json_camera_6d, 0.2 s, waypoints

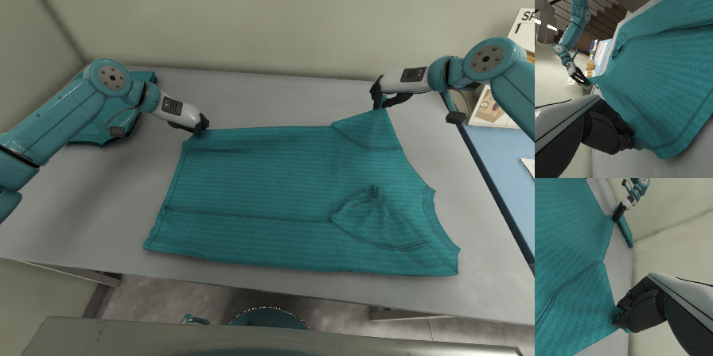R 294 -196 580, 6 14 99, -92 -38 11, 0, tips 14 37 125, 21 50 126, 4 51 127. L -191 -127 602, 5 17 98, -99 -9 6, 0, tips 12 -37 125, 21 -49 125, 3 -49 126. Base. Head 3 56. Camera 494, 0 -56 -83
{"right": {"position": [0.294, -0.196, 0.580], "rotation": [-0.391, 0.914, -0.107, -0.919, -0.381, 0.106], "gripper": 0.000, "thumb": [0.014, 0.037, 0.125], "index": [0.021, 0.050, 0.126], "middle": [0.004, 0.051, 0.127]}, "left": {"position": [-0.191, -0.127, 0.602], "rotation": [-0.105, 0.980, -0.168, -0.993, -0.095, 0.065], "gripper": 0.000, "thumb": [0.012, -0.037, 0.125], "index": [0.021, -0.049, 0.125], "middle": [0.003, -0.049, 0.126]}, "base": [0.000, 0.000, 0.000], "head": [0.055, 0.978]}

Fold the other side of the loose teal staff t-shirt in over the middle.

{"right": {"position": [0.292, -0.191, 0.561], "rotation": [-0.373, 0.922, -0.100, -0.926, -0.364, 0.101], "gripper": 0.000, "thumb": [0.020, 0.076, 0.105], "index": [0.018, 0.026, 0.113], "middle": [0.005, 0.035, 0.117]}, "left": {"position": [-0.192, -0.122, 0.599], "rotation": [-0.101, 0.985, -0.141, -0.993, -0.092, 0.070], "gripper": 0.000, "thumb": [0.020, -0.077, 0.104], "index": [0.018, -0.024, 0.112], "middle": [0.005, -0.036, 0.118]}, "base": [0.000, 0.000, 0.000], "head": [0.057, 0.977]}
